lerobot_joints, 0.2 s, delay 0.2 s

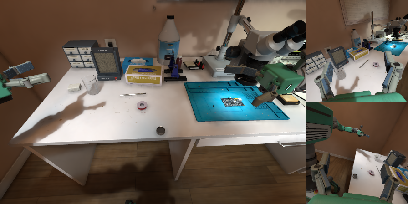R joints 131 53 31 110 27 -63 56, 421 -190 289, -19 98 -7, 98 19 4, 116. L joints 119 110 62 140 83 11 4, 427 375 293, 84 -53 -7, -53 -85 6, 116. Torso joints 231. Base. Camera 123 9 489, 72 7 -70, 9 -100 0
{"right_j1.pos": 130.8, "right_j2.pos": 53.2, "right_j3.pos": 30.8, "right_j4.pos": 109.5, "right_j5.pos": 27.3, "right_j6.pos": -63.0, "right_j7.pos": 56.5, "right_grip.pos": 100, "left_j1.pos": 118.9, "left_j2.pos": 109.7, "left_j3.pos": 62.2, "left_j4.pos": 139.9, "left_j5.pos": 83.4, "left_j6.pos": 10.9, "left_j7.pos": 3.7, "left_grip.pos": 100, "t1.pos": 231.5, "forward.pos": 0.0, "left.pos": 0.0, "turn_left.pos": 0.0}

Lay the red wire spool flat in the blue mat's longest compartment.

{"right_j1.pos": 127.3, "right_j2.pos": 48.0, "right_j3.pos": 33.2, "right_j4.pos": 108.1, "right_j5.pos": 29.7, "right_j6.pos": -58.5, "right_j7.pos": 54.8, "right_grip.pos": 100, "left_j1.pos": 119.0, "left_j2.pos": 109.7, "left_j3.pos": 62.2, "left_j4.pos": 139.9, "left_j5.pos": 83.4, "left_j6.pos": 10.9, "left_j7.pos": 3.7, "left_grip.pos": 100, "t1.pos": 231.5, "forward.pos": 0.0, "left.pos": -0.6, "turn_left.pos": 0.0}
